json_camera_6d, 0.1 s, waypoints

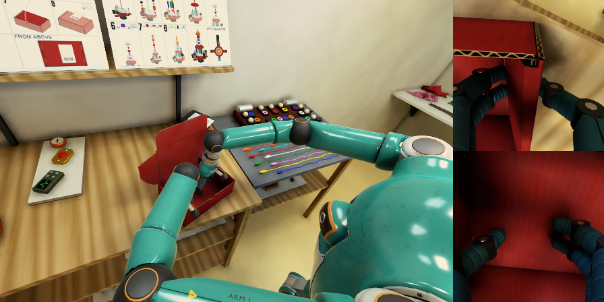R -88 134 858, -21 70 68, -54 49 -68, 50, tips 0 -34 145, 12 34 147, -12 33 147. L -177 206 742, -30 60 74, -70 40 -60, 25, tips 0 13 145, 12 -30 149, -12 -29 149. Base. Camera 701, 15 -73 -66
{"right": {"position": [-0.088, 0.134, 0.858], "rotation": [0.812, 0.513, -0.279, -0.544, 0.493, -0.679], "gripper": 0.050, "thumb": [0.000, -0.034, 0.145], "index": [0.012, 0.034, 0.147], "middle": [-0.012, 0.033, 0.147]}, "left": {"position": [-0.177, 0.206, 0.742], "rotation": [0.654, 0.695, -0.298, -0.696, 0.399, -0.598], "gripper": 0.025, "thumb": [0.000, 0.013, 0.145], "index": [0.012, -0.030, 0.149], "middle": [-0.012, -0.029, 0.149]}, "base": [0.000, 0.000, 0.000]}

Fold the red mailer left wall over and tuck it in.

{"right": {"position": [-0.087, 0.143, 0.865], "rotation": [0.813, 0.510, -0.280, -0.547, 0.509, -0.665], "gripper": 0.058, "thumb": [0.000, -0.035, 0.145], "index": [0.012, 0.047, 0.150], "middle": [-0.012, 0.033, 0.147]}, "left": {"position": [-0.179, 0.207, 0.742], "rotation": [0.656, 0.693, -0.299, -0.694, 0.397, -0.600], "gripper": 0.009, "thumb": [0.000, -0.001, 0.141], "index": [0.012, -0.024, 0.148], "middle": [-0.012, -0.025, 0.148]}, "base": [0.000, 0.000, 0.000]}
